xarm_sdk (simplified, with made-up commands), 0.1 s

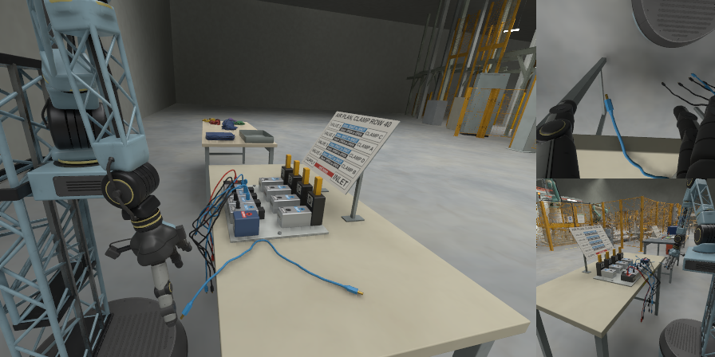R 330 -313 850, 23 0 -97, -1 100 0, 152, tips 0 -93 176, 30 125 157, 0 91 178, -30 125 157. Base. Camera 417 -839 1309, 24 92 -32, 97 -23 5
arm.set_servo_cartesian([330.0, -312.7, 850.4, -180.0, 13.6, -179.4])
arm.set_gripper_position(850)
arm.move_thumb(0.0, -92.6, 175.8)
arm.move_index(30.3, 125.0, 156.8)
arm.move_middle(0.0, 91.0, 178.2)
arm.move_ring(-30.3, 124.9, 156.9)
base.move(0.0, 0.0, 0.0)

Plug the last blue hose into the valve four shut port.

arm.set_servo_cartesian([330.0, -312.7, 850.4, -179.9, 13.5, -179.5])
arm.move_thumb(0.0, -92.6, 176.0)
arm.move_index(30.3, 124.3, 156.7)
arm.move_middle(0.0, 90.8, 177.9)
arm.move_ring(-30.3, 124.7, 156.4)
base.move(-0.1, 0.1, 0.0)
